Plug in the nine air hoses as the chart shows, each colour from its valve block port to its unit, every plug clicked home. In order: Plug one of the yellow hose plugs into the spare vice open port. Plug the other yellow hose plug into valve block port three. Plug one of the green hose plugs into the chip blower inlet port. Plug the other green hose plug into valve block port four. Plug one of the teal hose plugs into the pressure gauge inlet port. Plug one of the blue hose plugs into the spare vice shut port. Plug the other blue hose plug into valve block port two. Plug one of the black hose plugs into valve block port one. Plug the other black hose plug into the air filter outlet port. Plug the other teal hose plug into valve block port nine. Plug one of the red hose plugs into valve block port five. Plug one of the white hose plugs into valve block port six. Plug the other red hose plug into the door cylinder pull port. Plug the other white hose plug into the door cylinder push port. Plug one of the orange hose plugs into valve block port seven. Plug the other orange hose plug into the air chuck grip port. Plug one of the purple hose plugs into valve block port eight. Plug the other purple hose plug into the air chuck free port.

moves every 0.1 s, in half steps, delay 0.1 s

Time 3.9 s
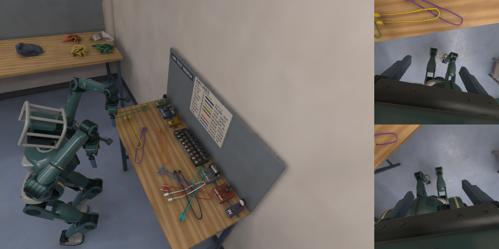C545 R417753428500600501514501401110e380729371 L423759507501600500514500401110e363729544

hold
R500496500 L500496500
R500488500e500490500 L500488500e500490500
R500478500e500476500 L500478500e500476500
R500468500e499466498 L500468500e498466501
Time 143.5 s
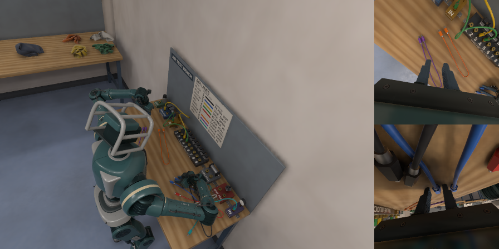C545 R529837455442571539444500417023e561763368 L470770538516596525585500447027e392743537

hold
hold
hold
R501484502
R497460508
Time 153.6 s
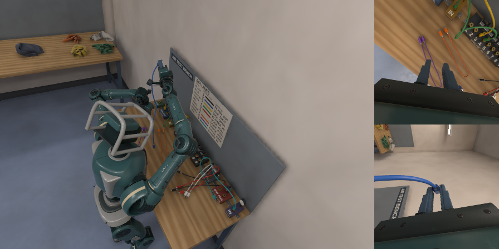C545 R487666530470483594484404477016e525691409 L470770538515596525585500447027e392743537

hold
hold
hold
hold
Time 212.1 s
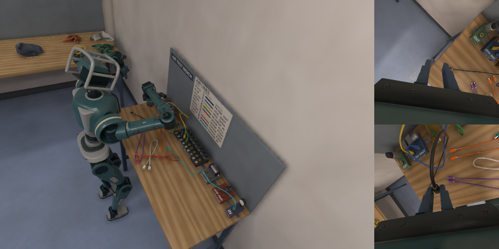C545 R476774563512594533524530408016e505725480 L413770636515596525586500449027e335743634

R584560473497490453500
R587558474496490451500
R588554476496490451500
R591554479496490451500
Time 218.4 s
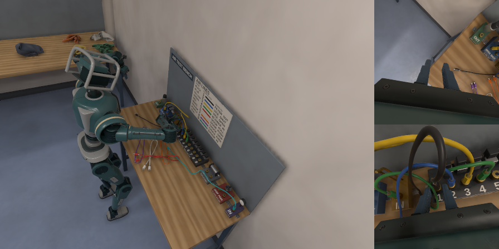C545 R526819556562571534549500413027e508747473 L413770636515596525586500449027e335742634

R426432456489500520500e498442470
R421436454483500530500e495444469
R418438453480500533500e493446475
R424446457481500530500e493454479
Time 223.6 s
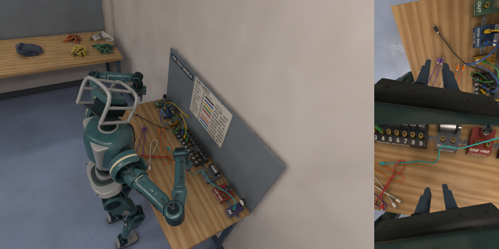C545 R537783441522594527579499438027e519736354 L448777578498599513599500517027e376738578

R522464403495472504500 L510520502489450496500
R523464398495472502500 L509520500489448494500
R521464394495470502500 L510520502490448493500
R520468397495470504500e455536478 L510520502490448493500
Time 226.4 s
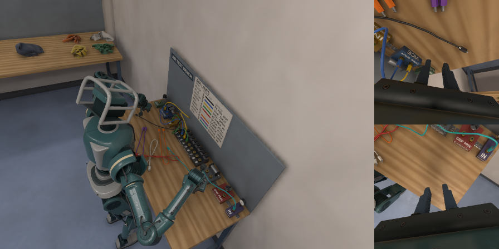C545 R545770403508596528596500472027e496752338 L461809588511588546403499524027e384740581

L497518508513448499500
L497516508513448501500
L494516507513448501500e566496506
L493516505512448503500e569498502
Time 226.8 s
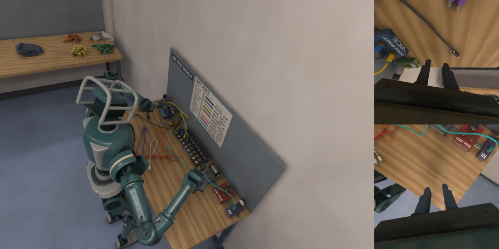C545 R545770403508596528596500472027e496752338 L461813590491583555401500485027e398740584

L492514506512448503500e561504499
Re500498500 L492514506511448506500
L492512506510448507500
R500500500 L493512503510450507500
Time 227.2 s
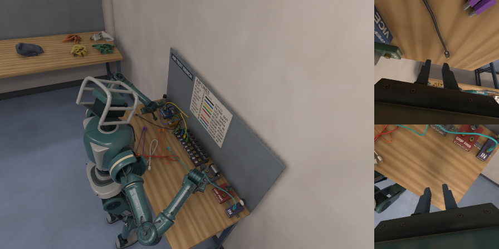C545 R545770403508596528596500472027e496752338 L459816591467578554415499448027e412740584

L490514502510450509500
L488512503510452509500
L489514505507462506500
L490514507503476503500
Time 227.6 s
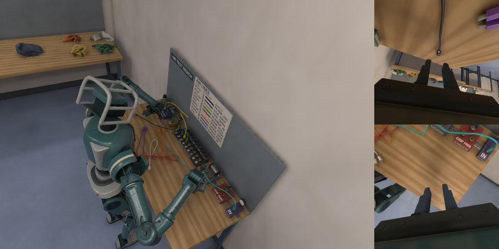C545 R545770403508596528596500472027e496752338 L457819592445572543439500421027e422744582

L495508504501488502500
L499502503
hold
hold
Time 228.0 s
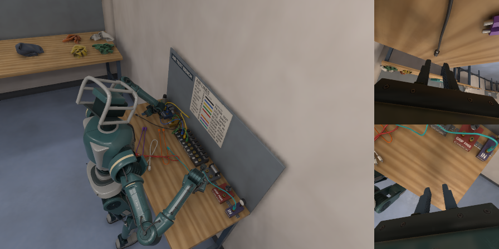C545 R545770403508596528596500472027e496752338 L456821593440571538446500416027e424746582

L480510513500504500500
L458520528
L443530534500506500500
L441536535500508500500
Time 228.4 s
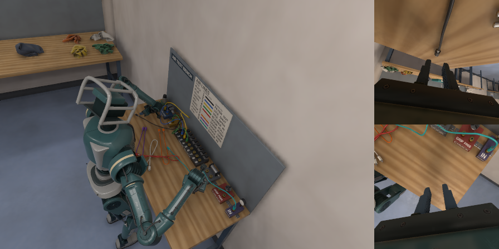C545 R545770403508596528596500472027e496752338 L450824596441571540444500417027e420746583

L450542531500508500500
L464544523500506500500
L482540513
L493532505e499524498
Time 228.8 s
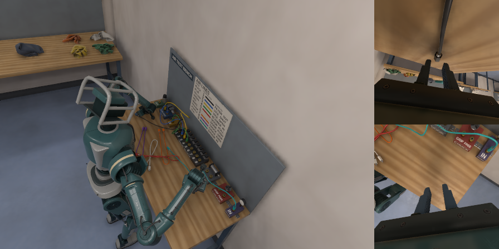C545 R545770403508596528596500472027e496752338 L440833602443570542440500420027e412749584

L500524500e499522498
L500518500
hold
L500506500500500500474
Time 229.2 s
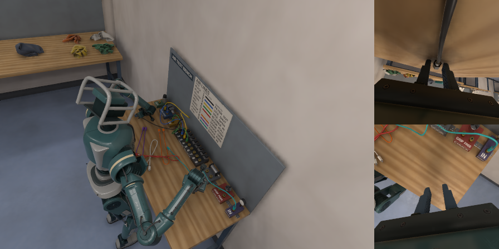C545 R545770402508596528596500472027e496752338 L440837603443570543440500420027e412753583

hold
hold
hold
hold
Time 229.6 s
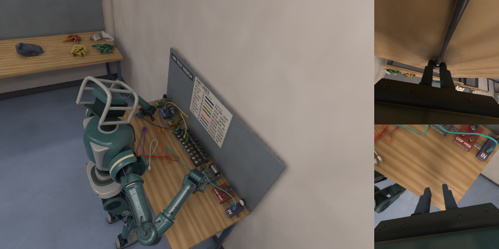C545 R545770403508596528596500472027e496752338 L441837603443570544440501420015e412753583

hold
L497482499497500499500
L500458500497500497500
L503438503495494485500
L505430502492488473500
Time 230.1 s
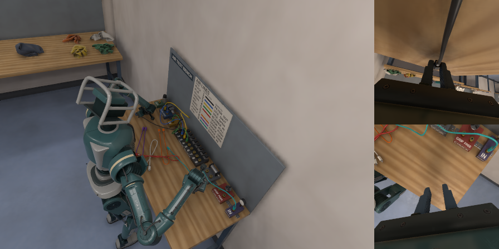C545 R545770403508596528596500472027e496752338 L440833603444571543440501420015e410751584

L508432503493484464500
L509438505491482460500
L512440508489480457500
L516440511489480457500
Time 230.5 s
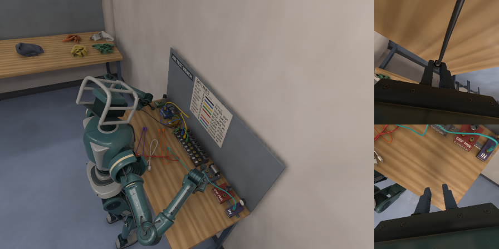C545 R545770403508596528596500472027e496752338 L442818604460585533450510414015e394745583

L518440516489482457500
L520442522490482458500
L524446529490482458500
L529452535489482457500
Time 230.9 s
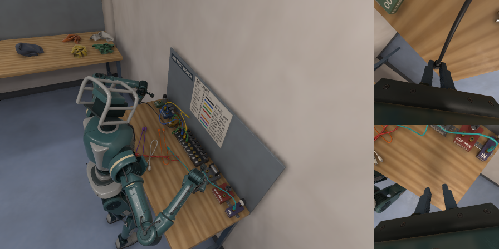C545 R545770403508596528596500472027e496752338 L446805607486597522467516407015e380743580

L534464546491482456500
L539476553491482456500
L545494552489482457500
L549506551489482457500
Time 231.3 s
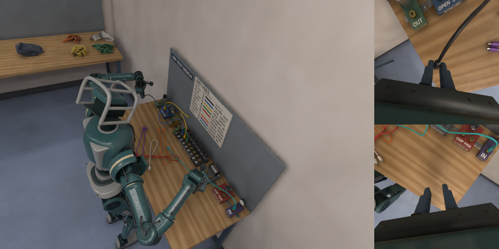C545 R545770403508596528596500472027e496752338 L453797616516598514486517402015e375743578

L553514546491480456500
L556520543491480456500
L556524538491482456500
L558526538489482457500e519504509
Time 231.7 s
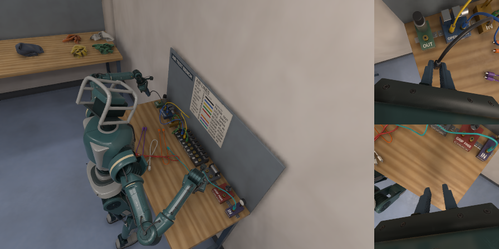C545 R545770403508596528596500472027e496752338 L464799627545589511504511401015e377744579

L562530536491484460500e534506513
L565534537494486468500e548510514
L558534531496492482500
L545530524
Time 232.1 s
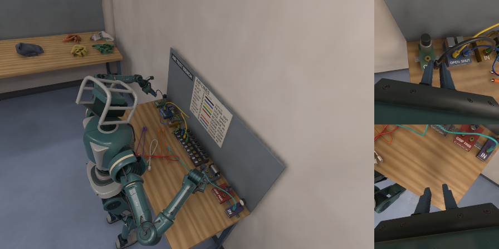C545 R545770403508596528596500472027e496752338 L477805635567573513518501402015e385746581

L525518511
L508508503
hold
hold
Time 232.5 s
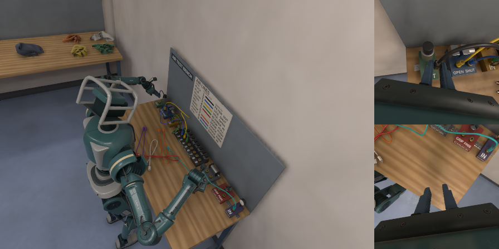C545 R545770403508596528596500472027e496752338 L483809639569572513519500402015e392748583

L503514507
L505528517
L506538519500498500500
L505540515
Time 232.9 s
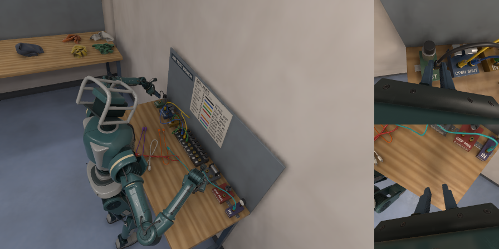C545 R545770403508596528596500472027e496752338 L484812640569572513518500402015e395750583

L502534510
L501526506
L501516502
hold
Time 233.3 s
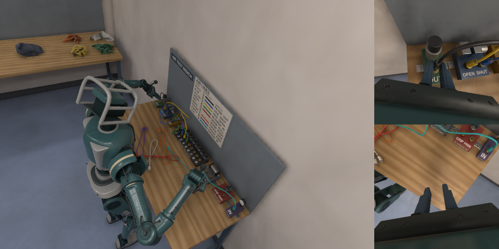C545 R545770403508596528596500472027e496752338 L484819643568572513519500402015e399754583

hold
hold
L499504498
L498508496
L499512498
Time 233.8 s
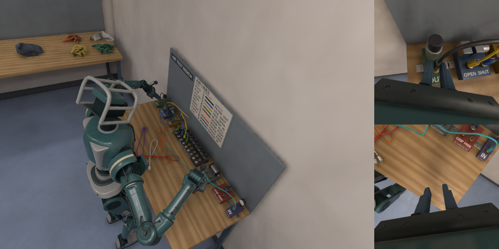C545 R545770403508596528596500472027e496752338 L485820643568572514519500402015e400754583

L500512500
L500512500
L500514500
L500514500500500500500
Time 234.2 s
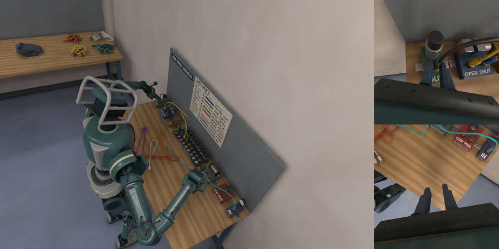C545 R545770403508596528596500472027e496752338 L484822642569571514519500402015e400755583

hold
hold
L500516500
L502526499
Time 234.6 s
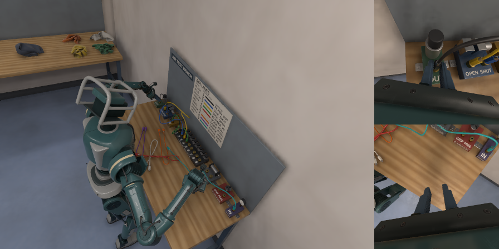C545 R545770402508596528596500472027e496752338 L484823642569571514519500402015e400756583

L502530499
L502536499
hold
hold
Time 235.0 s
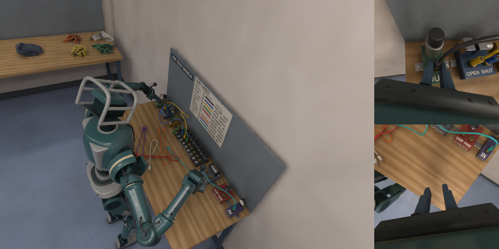C545 R544770402508595529596500472027e496752338 L484825642570570514520500402015e401757583

L500514500
L500502500
L500496500
L500494500
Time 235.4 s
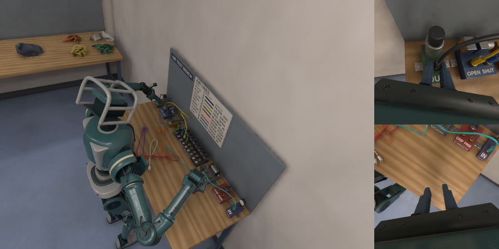C545 R545770403508596528596500472027e496752338 L484825642569571514519500402015e400757583

L500502500
L500508500
L500506500
L500502500
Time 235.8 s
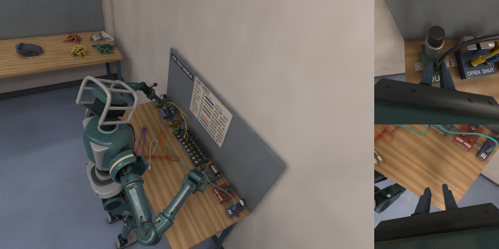C545 R545770402508596528596500472027e496752338 L484825642569571514519500402015e401757583

L500500500
hold
hold
L500500500500500500512
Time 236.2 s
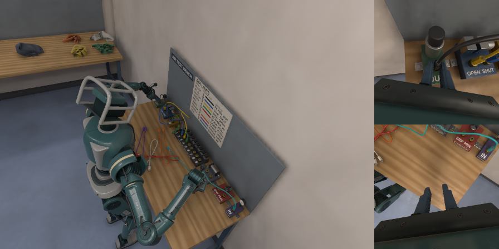C545 R545770403508596528596500472027e496752338 L484825642569571514519500402015e401756583

hold
hold
hold
L490490498
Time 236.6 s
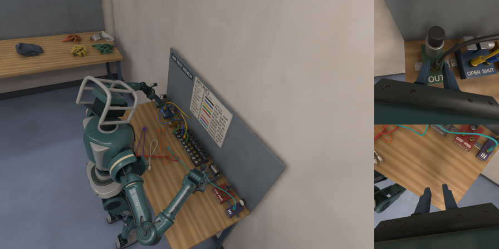C545 R545770403508596528596500472027e496752338 L484825642569571514519500402027e401756583

L475472493
L454452490
L435434483
L424428477498502510500
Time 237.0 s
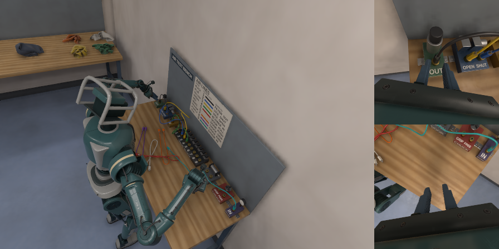C545 R545770403508596528596500472027e496752338 L477817641569571514520500402027e393752583

L418430473495502522500
L415436470493500534500
L410440470491500539500
L416448474492500536500
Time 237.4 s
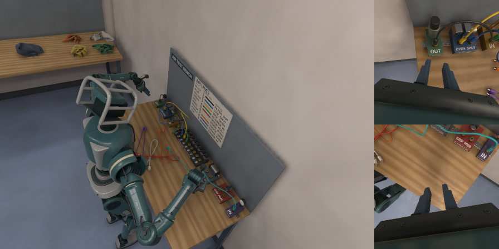C545 R545770403508596528596500472027e496752338 L459802635555583511519500402027e376745578

L432462480494500531500
L457478486495500522500
L482490495
hold
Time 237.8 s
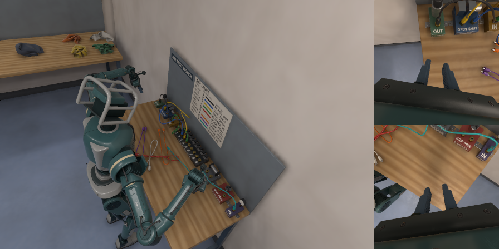C545 R545770403508596528596500472027e496752338 L447795631538592508519500402027e370744576

L500500500
hold
B500501500
B499504500
B498508500
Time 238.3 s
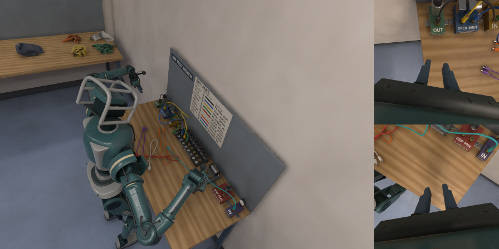C545 R545770403508596528596500472027e496752338 L446795631538592507519500402027e370744576

B496513500
B495517500
B494521500
B493524500
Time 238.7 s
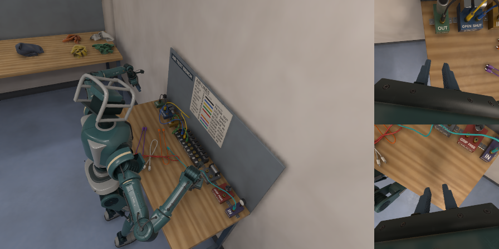C545 R540770407508596528596500472027e492752341 L442795635538592507519500402027e366744579

B492527500
B491530500
B491533500
B490535500
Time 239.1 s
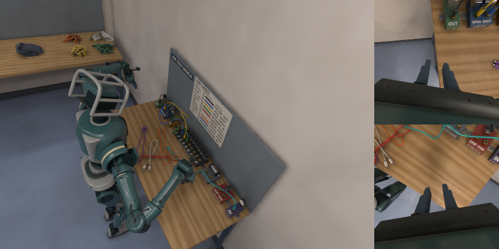C545 R531770416508596528596500472027e483752350 L432795644538592507519500402027e357744588

B490536500
B489537500
L500500500 B489537500
B489538500
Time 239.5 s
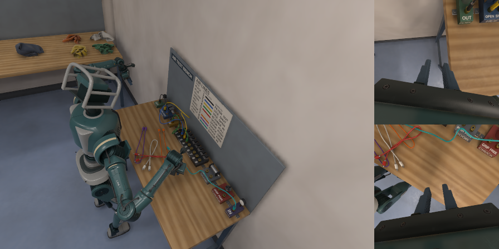C545 R519770427508596528596500472027e471752361 L420795655538592507519500402027e346744599

B489538500
B490537500
B490535500
B490533500
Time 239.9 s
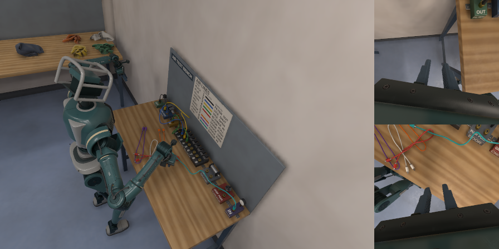C545 R506770439508596528596500472027e459752372 L408795667538592507519500402027e333744610

B491531501
B492528501
B493525500
B494522499
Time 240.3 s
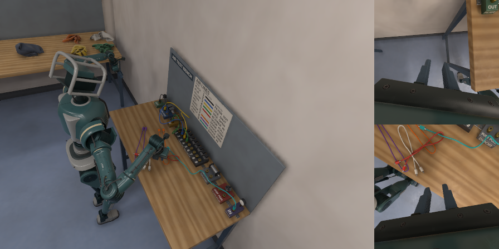C545 R496770448508596528596500472027e449752382 L398795676538592507519500402027e323744620

B495518500
B496514500
B497510500
B498506500
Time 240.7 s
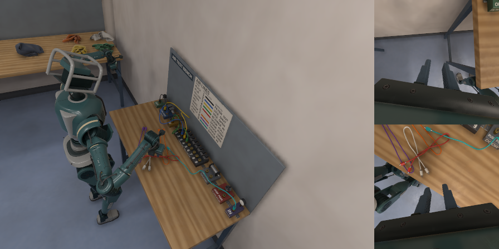C545 R491770453508596528596500472027e442752388 L392795681538592507519500402027e316744626

hold
hold
hold
hold
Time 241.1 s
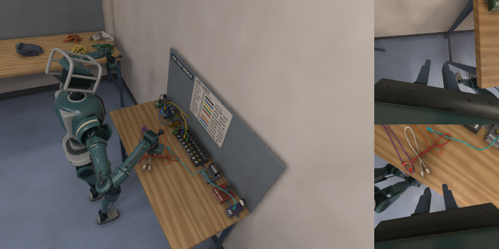C545 R490770454508596528596500472027e441752389 L392795682538592507519500402027e315744627

hold
R505504507495512502500 L497492477501506502500
R513512514488524503500 L492482453501512502500
R520520522483536505500 L489470431499518503500
R526526528482544508500 L486460414500522504500
